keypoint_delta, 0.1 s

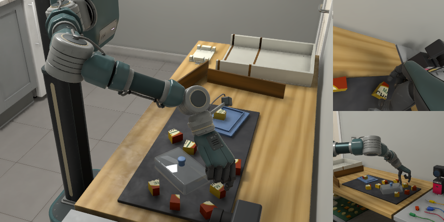R 136 701 800, 0 100 0, 56 0 -83, 29, tips 15 16 124, 15 77 125, 6 43 74, -10 40 66, -21 39 60. Base. Camera 758, 0 52 85, 100 0 0

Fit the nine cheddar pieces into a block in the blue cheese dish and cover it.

R500501499503500497498500504t500500500i500500500m500500500r500500500l500500500 B500500500
